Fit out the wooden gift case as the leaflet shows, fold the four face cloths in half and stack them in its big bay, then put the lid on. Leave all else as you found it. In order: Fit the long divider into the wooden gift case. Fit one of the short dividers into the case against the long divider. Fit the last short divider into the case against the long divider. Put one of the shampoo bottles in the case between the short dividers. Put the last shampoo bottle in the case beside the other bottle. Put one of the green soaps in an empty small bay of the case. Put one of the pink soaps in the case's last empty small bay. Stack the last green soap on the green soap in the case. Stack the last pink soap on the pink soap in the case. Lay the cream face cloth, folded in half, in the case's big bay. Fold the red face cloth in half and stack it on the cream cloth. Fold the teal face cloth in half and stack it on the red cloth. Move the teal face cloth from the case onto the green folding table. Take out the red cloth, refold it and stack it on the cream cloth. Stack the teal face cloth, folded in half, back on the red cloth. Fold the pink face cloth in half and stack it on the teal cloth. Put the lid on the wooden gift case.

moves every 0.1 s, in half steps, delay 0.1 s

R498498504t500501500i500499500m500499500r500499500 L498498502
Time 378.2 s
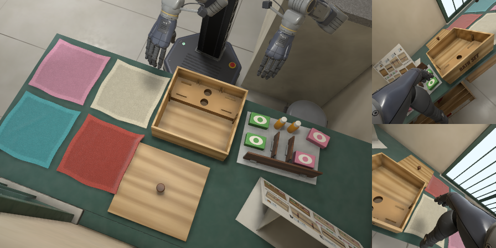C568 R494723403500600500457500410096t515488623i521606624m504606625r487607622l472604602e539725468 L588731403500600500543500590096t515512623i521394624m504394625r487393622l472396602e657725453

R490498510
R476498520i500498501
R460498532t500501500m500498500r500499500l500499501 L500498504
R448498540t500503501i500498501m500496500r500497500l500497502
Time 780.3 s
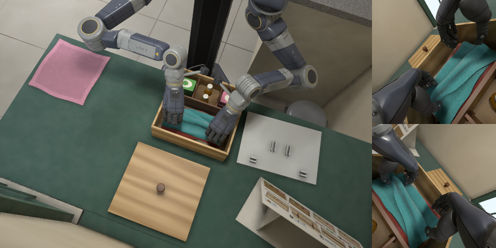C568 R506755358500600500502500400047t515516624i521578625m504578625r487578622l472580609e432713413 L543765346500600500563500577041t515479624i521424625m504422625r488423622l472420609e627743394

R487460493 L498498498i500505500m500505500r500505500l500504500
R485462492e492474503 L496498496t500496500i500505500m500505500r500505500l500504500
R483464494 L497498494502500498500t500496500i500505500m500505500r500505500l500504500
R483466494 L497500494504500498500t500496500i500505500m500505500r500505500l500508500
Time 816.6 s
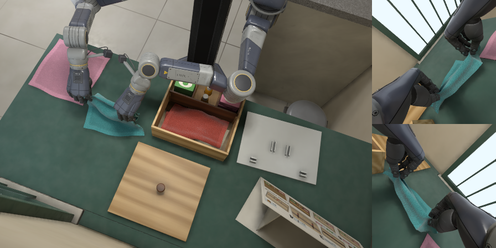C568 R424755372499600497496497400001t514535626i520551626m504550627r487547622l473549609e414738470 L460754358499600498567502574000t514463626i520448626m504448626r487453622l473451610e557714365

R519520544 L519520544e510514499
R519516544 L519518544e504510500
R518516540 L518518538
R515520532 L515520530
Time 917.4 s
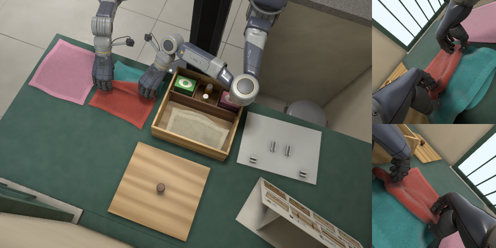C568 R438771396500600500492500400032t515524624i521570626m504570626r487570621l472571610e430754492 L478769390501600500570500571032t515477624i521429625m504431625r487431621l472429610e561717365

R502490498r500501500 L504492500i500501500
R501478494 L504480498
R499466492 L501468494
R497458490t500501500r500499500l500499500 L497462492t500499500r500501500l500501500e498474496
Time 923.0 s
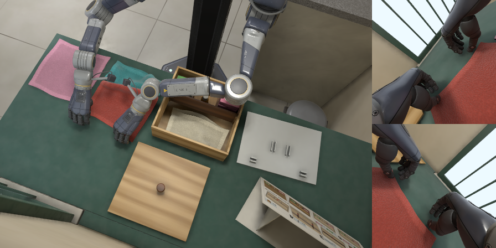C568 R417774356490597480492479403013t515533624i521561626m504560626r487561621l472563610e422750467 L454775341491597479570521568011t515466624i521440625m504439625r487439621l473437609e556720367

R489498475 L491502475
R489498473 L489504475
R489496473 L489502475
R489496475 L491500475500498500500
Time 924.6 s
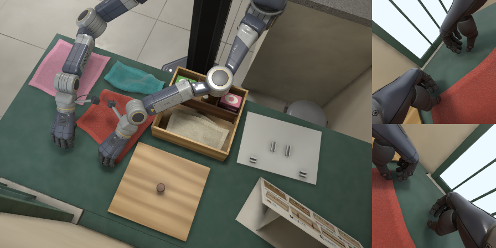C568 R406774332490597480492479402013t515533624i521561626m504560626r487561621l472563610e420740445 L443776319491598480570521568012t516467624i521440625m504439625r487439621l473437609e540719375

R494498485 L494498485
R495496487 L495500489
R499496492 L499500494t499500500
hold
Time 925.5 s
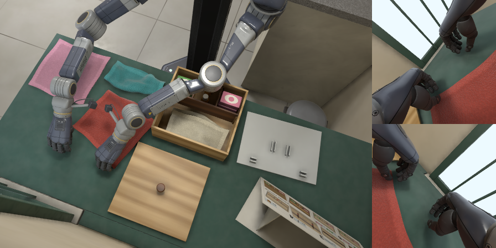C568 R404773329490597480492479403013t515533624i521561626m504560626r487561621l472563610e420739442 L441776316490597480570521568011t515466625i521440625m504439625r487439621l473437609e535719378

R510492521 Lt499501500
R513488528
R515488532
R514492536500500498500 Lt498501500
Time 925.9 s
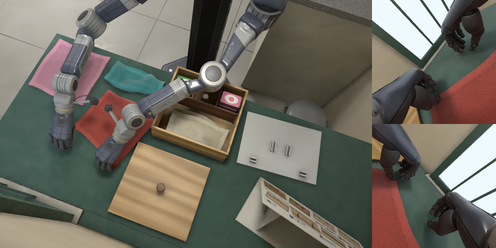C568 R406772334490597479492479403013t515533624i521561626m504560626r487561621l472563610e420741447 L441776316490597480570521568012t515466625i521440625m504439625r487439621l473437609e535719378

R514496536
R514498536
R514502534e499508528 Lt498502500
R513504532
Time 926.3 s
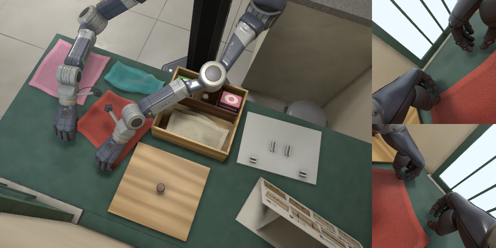C568 R409771341491597479492479403013t515533624i521561626m504560626r487561621l472563610e420744454 L441776316490597480570521568012t515466624i521440625m504439625r487439621l473437609e535719378

R512510523
R510518517
R505518511 Lt499502500
R505516509
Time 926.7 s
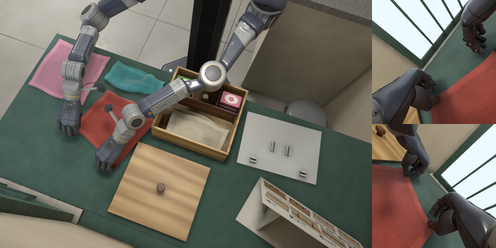C568 R410774346491597480492479403013t515533624i521561626m504560626r487561621l472563610e421747458 L441776316490597480570521568012t515466624i521440625m504439625r487439621l473437609e535719378

R504510504
hold
hold
hold
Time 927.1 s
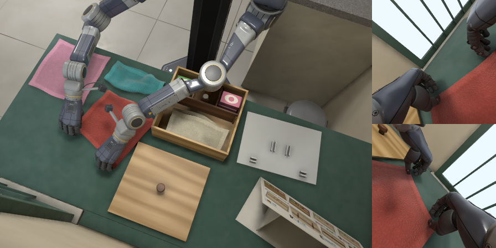C568 R411776347491597479492479403011t514534623i521561626m504560626r487561621l472563610e421748459 L441776316490597480570521568012t515467624i521440625m504439625r487439621l473437609e535719378

R499502494t501498502
R497502488 Lt500502501
R494504481t501499501
R492506477
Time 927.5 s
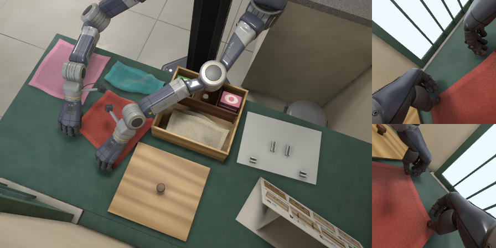C568 R410775345491598480492479403015t515530626i521561626m504560626r487561621l472563610e421746456 L442776316490597479570521568012t514467624i521440625m504439625r487439621l473437609e535719378

R491508475
R491508475t500503499
R491508475t500505499
R491508473
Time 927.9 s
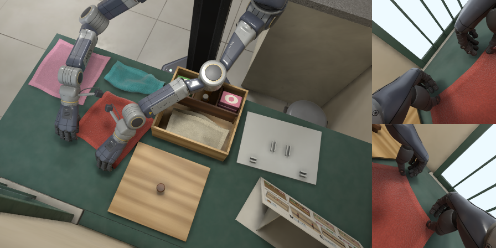C568 R408775340491598480492479402015t516530625i521561626m504560626r487561621l472563610e420744451 L441776316490597480570521568012t514467624i521440625m504439625r487439621l473437609e535719378

R491508473t499505499
R491506475 Lt501502501
R491506475t499505499
R491506475t499504499
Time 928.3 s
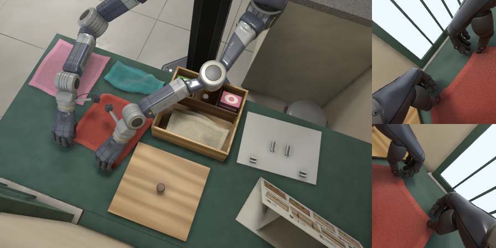C568 R406775334491598480492479402012t515533625i521561626m504560626r487561621l472563610e421742446 L441776316490597480570521568013t514467625i521440625m504439625r487439621l473437609e535719378

R490506477500500502500
R492506477 Lt501501500
R494504481t499502499
R496504485t499501499
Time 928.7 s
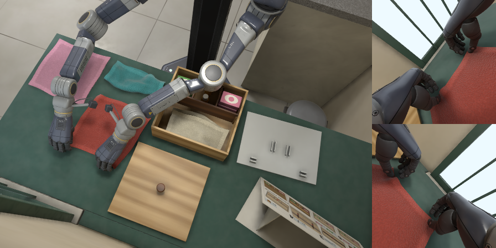C568 R404776330490598481492480402011t515535624i521561626m504560626r487561621l472563610e421739441 L441776316490597480570521568013t515467625i521440625m504439625r487439621l473437609e535719378

R497504492
Lt501501500
Rt500499500
hold
Rt500498501m500501500l500501500 L502498502i500499500r500499500
R500496498 L504492502
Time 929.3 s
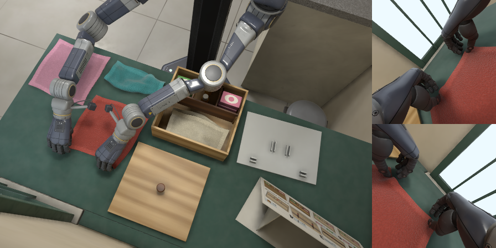C568 R403776328490598480492479402011t515534623i521561626m504560626r487561621l472563610e421739441 L441776316491597480570521568013t515467624i521440625m504439625r487439621l473437609e535719378

R502490498t500496501i500502500m500502500r500502500l500502500e494490495 L506484503t501503500i500498500m500498500r500498500l500498500
R506482505500500500500t499496501m500502500 L509478507502498500500i500498500
R511476513502498498500t499494501i500504500m500504500r500504500l500503500 L513476511504498498500t500503500i500496500m500496500r500496500l500496500
R518478522504496498500t500496500l500503500 L516478518504498498500t499502500
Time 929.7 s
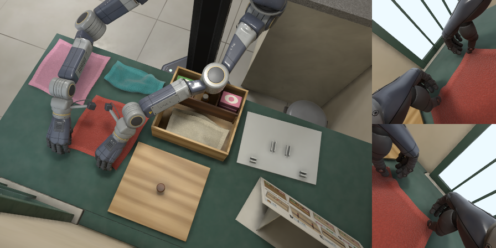C568 R404773329491598481492481402018t515530625i521563626m504563626r487564621l472565610e420738441 L442772317491598481569520569018t516470625i521437625m504437625r487437621l473434609e538718375

R521482526504496498500i500503500m500503500r500503500l500503500 L518484524506496499500t499503500i500496500m500496500r500496500l500496500
R523488529506494497500t500497500i500504500m500504500r500504500l501504500 L517488526506494497500t500504500i500496500m500496500r500496500l500496500
R523488531506494497500 L518488524506494497500
R523490531506496497500t500495500i500505500m500505500r500505500l500505500 L519490526508496497500t500505500i500496500m500495500r500496500l500496500
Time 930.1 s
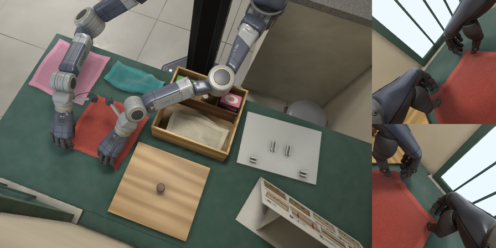C568 R408770335494599485496484401026t515526625i521567626m504568626r487568621l473570610e419738445 L446769322493599485567515573027t515474625i521432625m504432625r487432621l473429609e542716372

R521492530508496497500t500497500i500503500m500502500r500502500l500503500 L519492528508498497500t500503500m500497500
R523494531508498497500t500495500i500505500m500505500r500505500l500505500 L519494530506498497500t500505500i500495500m500495500r500495500l500495500
R521496530506500497500t500498500i500502500m500502500r500502500l500502500e494498515 L521496532506500497500t500503500i500497500m500497500r500497500l499497500e515494490
R521498532506500497500t501495500i500505500m500505500r500506500l500505500 L523498533508500497500t500505500i500495500m500495500r500495500l499495500
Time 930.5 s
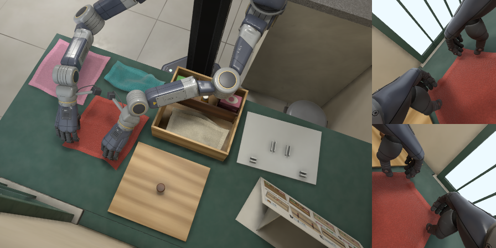C568 R413769342496599490497490401036t514522625i521572626m504572626r487573622l473575610e417739449 L449768328496599490566510574036t515479625i521427625m504427625r487427621l473425609e547716370

R521498532508500497500t501497500i500502500m500502500r500502500l500502500 L521498532508500497500t500503500i500497500m500497500r500497500l500497500
R521500532508500497500t500494500i500506500m500506500r500505500l500506500 L521500532508500497500t500505500i500495500m500495500r500495500l500495500
R521500530508500497500t500497500i500502500m500502500r500502500l500502500 L521500532508500497500i500497500m500497500r500497500l500497500
R517502528506500497500t500495500i500505500m500505500r500505500l500505499 L519502528506500497500t500505500i500496500m500496500r500496500l500496500
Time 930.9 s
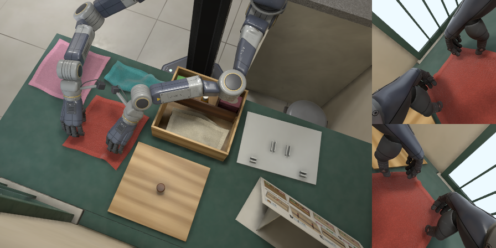C568 R417769349498600496497496400045t515517625i521577626m504577626r487577622l472580610e417739453 L454768335498600496566504575046t515483625i521423625m504422625r487422621l472420609e551716368

R516504524506500499500 L516506524504500498500
R512510519 L512512517504500498500
R509516513l500501500 L509518513
R505518507 L505516509
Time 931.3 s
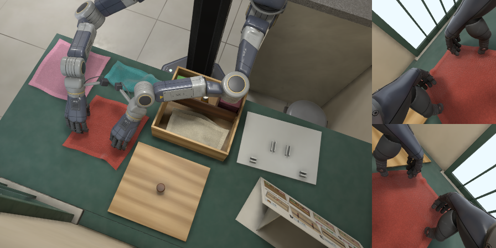C568 R419772353499600498496498400051t515514625i521580626m504580626r487580622l472583609e418741455 L456771339499600499566501575051t515487625i521420625m504420625r487420621l473417609e553718368

R504514504 L503512506
R504506504 L504506504
L504502502
R502498502
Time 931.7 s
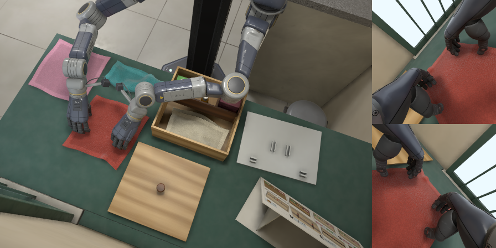C568 R419774354499600498497498400052t515513625i521580626m504580626r487581622l472583609e418743456 L456773340499600499566501575051t515487625i521420625m504420625r487420621l473417609e553719368

hold
R502500502 L502500502
R504508504 L502510502
R505516507 L502516502
R504514504 L504508502
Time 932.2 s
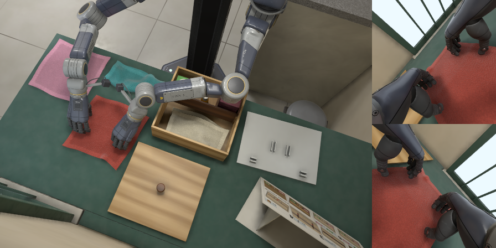C568 R419776354499600498497498400052t515514625i521580626m504580626r487581622l472583609e419744457 L456775340499600499566501575051t515487625i521420625m504420625r487420621l473417609e553720368

hold
R504504502
L500502500
Rt500499500 L500504500
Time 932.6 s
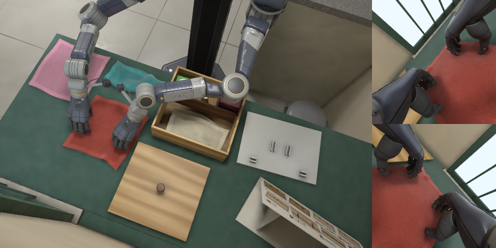C568 R420776354499600498497498400052t515514625i521580626m504581626r487581622l472583609e419744457 L456775340499600499566501575051t515487625i521420625m504420625r487420621l473417609e553720368

Ri500500499m501500499 L502506500
L504504500
Rt500504500i500495500m500495500r500496500l500495500 L502504500t500494500i500504500m500504500r500504500l500504500
Rt500505500r500495500l500494500 L502506502i500505500m500505500r500505500
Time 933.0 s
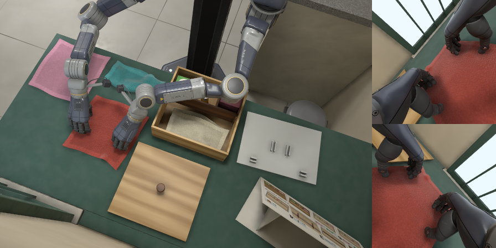C568 R420776354499600498497498400050t515514624i521580625m504580625r487580622l472582609e419744457 L456776340499600499567501575051t515487625i521421625m504420625r487420621l473418609e553721368

Rr500495500l500494500 Li500505500m500505500l500504500
Rt500505500i500495500m500495500r500495500l500494500 Lt501495500i500505500m500505500r500505500l500504500
Ri500495500m500495500r500495500l500494500 L502506500t501494500i500505500m500505500r500505500l500504500
R502506500t500505500i500495500m500495500r500495500l500494500 Li500506500m500505500r500505500l500504500
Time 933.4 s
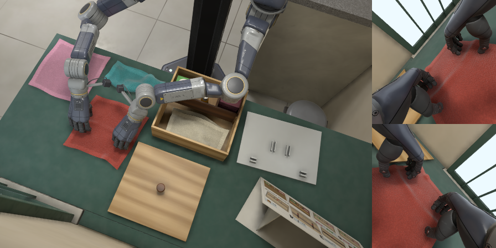C568 R420776355499600498497498400043t514515625i521574626m504574625r487573622l472573609e419744457 L456776340499600499567501575043t514484625i521426626m504426625r487427621l473424609e553721368

Rt501506500i500495500m500495500r500495500l500495500 Li500506500m500505500r500505500l500505500
Ri500494500m500495500r500495500l500495500 L502508500t501493500i500506500m500505500r500505500l500505500
R502504500t501502500i500494500m500494500r500495500l500495500 Li500507500m500505500r500505500l500505500
Ri500494500m500494500r500495500l500495500 Lt501498500i500507500m500505500r500505500l500505500
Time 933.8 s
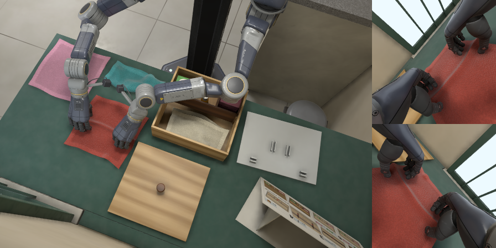C568 R420776355499600498497498400037t515516625i521569626m504568626r487567622l472567609e419744457 L456776340499600499567501575037t514483625i521431626m504431626r487433621l473430609e553721368

Ri500493500m500494500r500495500l500495500 Lt501498499i500508499m500506499r500505500l500505500
Ri500493499m500494499r500495500l500495500 L504508500i500509499m500506500r500505500l500505500
Ri500492499m500494499r500495500l500495500 Li500508499m500505500r500505500l500505500
Ri500493499m500494499r500495500l501495500 L504506502i500507499m500505500r500505500l500505500
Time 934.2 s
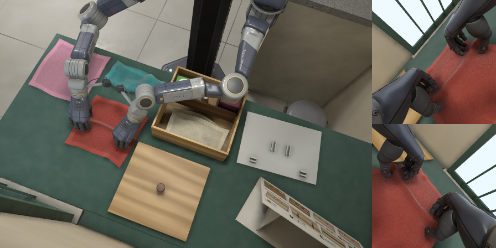C568 R420776355499600498497498400032t515515625i521562626m504562625r487561622l472561609e419744457 L456776340499600499567502575031t515483624i522438626m504437626r487439622l473436609e553721368

Ri500494500m500495500r500495500l501495500 Li499508499m500506500r500505500l500505500
Ri500495500m500496500r500495500l500495500 Lm500506500r500505500l500505500
Ri500495500m500495500r500495500l500495500 Li499507500m500506500r500505500l500505500
Ri500493499m500495500r500495500l500495500 L506508503i500507499m500506499r500505500l500505500
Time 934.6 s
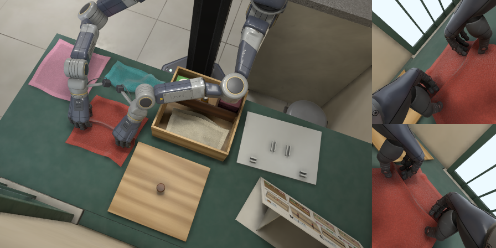C568 R420776355499600498497498400026t515515625i522556626m504556625r487555622l472554609e419744457 L456776340499600499567502575025t515482624i521443626m504442626r487445622l473442609e553721368

Ri499493499m500495500r500495500l500495500 Li500508499m500506499r500505500l500505500
Ri499493499m500495500r500494500l500496500 Li500508498m500506499r500505500l500505500
Ri500494499m500494500 Li500507498m500505500r500505500l500505500
Rm500494500 Lm500505500l500504500
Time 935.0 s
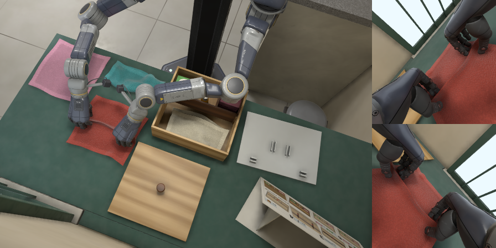C568 R420776354499600498497498400020t514515625i521550625m504551626r487548622l472549609e419744457 L456776340499600499567502575018t515482624i521450626m504448625r487452622l473448610e553721368

Rt501515499i500496499m500498499 Lm500505500
Rt502526495i499492497m501495497 Lt501489499i499503499m500501499
Rt503534491i498487494m501493495 Lt501479496i499508497m501504497
Rt503529490i498488494m501491496 Lt502470492i498512494m501506496
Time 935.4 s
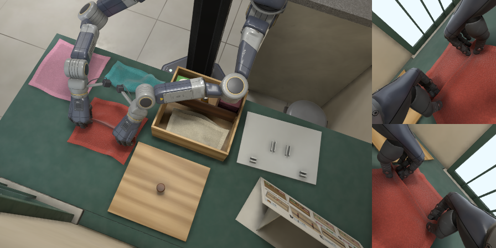C568 R420776355499600498497498400002t515529624i521545624m504547624r487547622l472549609e419744457 L456777340499600499567502575007t515474624i521453624m504451625r487453622l473451609e553721368

R502504500t503526491m500493497 L504506500t502474492i498513494m501508497
Lt502476493
R500506502t503526491m500493497
Rt503527491 Lt502475492m500508497
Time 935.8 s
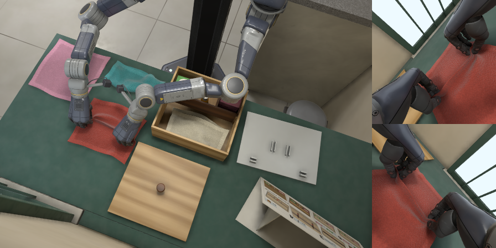C568 R420776355499600498497498400001t515530624i521545624m503546624r487547622l472549609e419744457 L456777340499600499567501575002t516470624i522454624m505452625r487454622l473451609e553721368

hold
Lt502474491
L504508500
hold
R500506500
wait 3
R500494500 L504494500
R500482500 L504482502
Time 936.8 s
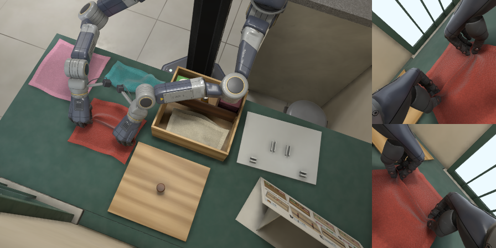C568 R420776355499600498497498400001t515530624i521546624m503546625r487547622l472549609e419744457 L456776340499600499567501575001t516470624i523454624m505453625r487454622l473451609e553721368

R502468500 L504470500
R504458502 L504458502
R504452502500498500500 L504452502
R502450502 L504450502498500500500
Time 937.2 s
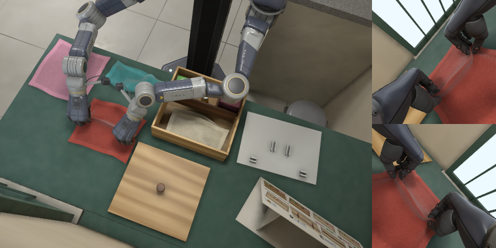C568 R420770354499600498497498400000t515531624i521547624m503546625r487547622l472549609e417741455 L456770340499600499566501575001t517469624i523453624m505453626r487454622l473451609e554718367

R502444502 L502444502e496470496
R504442502 L504440502e494468495
R504436502 L506436503e498468496
R506432503 L506432505e498470498
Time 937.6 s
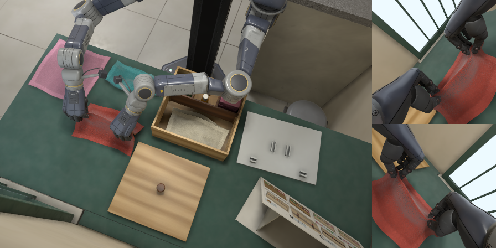C568 R420758355499600498497498400000t515531624i521547624m503546625r487547622l472549609e414735453 L456758340499600498566502575001t517469624i523453624m505453626r487453622l473451609e554711366

R506428505498500500500 L506430505e498464498
R505428507e485460488 L505428507
R505428507e485456486 L507428507498500500500
R506426505 L507426507
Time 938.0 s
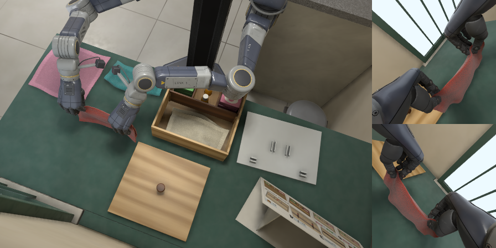C568 R420742355499600498497498400000t515531624i521547624m503546625r487547622l472549609e411726451 L457742341499600498566502575001t517469624i523453624m505453626r487453622l473451609e553703366

R511430505 L511430505
R517436506498500502500 L517436506
R529450507 L531450507
R543462509500498500500 L545464509498498500500
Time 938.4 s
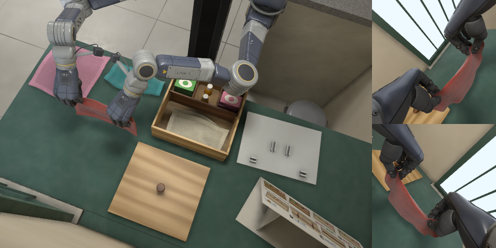C568 R423728356499600497497496400000t515531624i521547624m503546625r487547622l472549609e410719448 L460728342499600497566502575001t517469624i523453624m505453626r487453622l473451609e555697365

R559476508t503526490e502482484 L559476510
R568484507500498500500e501488488 L567486511
R571490510 L573490510502498500500e564500487
R573490510500498500500 L575492512e568502489
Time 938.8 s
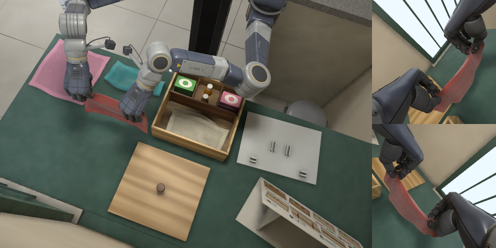C568 R435723358499600496499496400000t515531624i521547624m503546625r487547622l472549609e410716445 L472723344499600496566504575001t517469624i523453624m505453626r487453622l473451609e568696362

R573490510 L573490512e563502493
R571490510500498500500 L573490512500498500500e561502497
R571492510 L573492512e564504499
R574490508500498500500 L573492510
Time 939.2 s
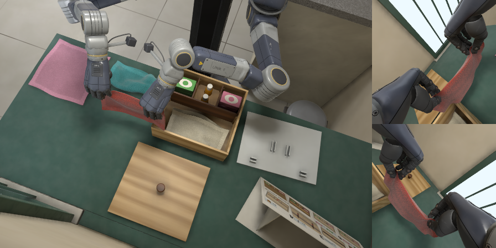C568 R451722360499600496500496400000t515531624i521547624m503546625r487547622l472549609e412714439 L488722346499600496564504577001t517469624i523453624m505453626r487454622l473451609e582697361

R574490508 L573492510502498498500
R572492508502498500500 L573492510
R572494504 L574494506
R572496500 L572496502e563508515
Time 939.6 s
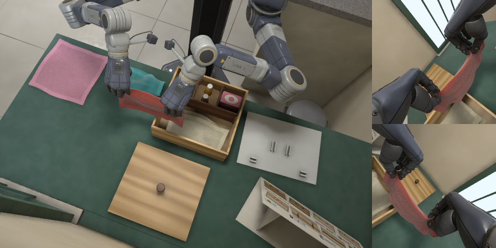C568 R466720361499600497501497400000t515531624i521547624m503546625r487547622l472549609e416710431 L504720348499600497563503577001t517469624i523453624m505453626r487453622l473451609e596699363

R573498498500498500500e527480457 L573498496e567512517
R573500496e531478457 L573500494e564518523
R573500494500500498500e535480456 L573502494e562518521
R571502494502500498500 L571502496502500498500e558518524
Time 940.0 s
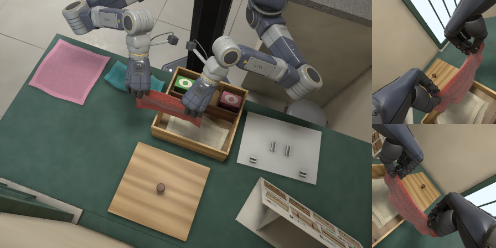C568 R482720360499600497502497400000t515531624i521547624m503546625r487547622l472549609e423706421 L519720347499600497563503577001t517469624i523453624m505453626r487453622l473451609e610703367

R567498493 L567500493
R565502495 L565500493
R559504498 L559502496
R550506499e529488473 L550506499
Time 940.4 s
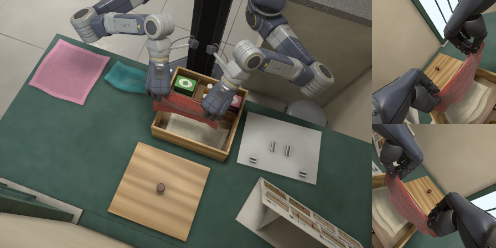C568 R497720358499600498502498400000t515531624i521547624m503546625r487547622l472549609e432704412 L534720345499600498563502577001t516469624i523453624m505453626r487453622l473451609e621707374

R542508501502500498500 L542510501502498498500
R534512502 L534512502
R524518505 L524516505502500498500
R513518507502500498500 L513516507
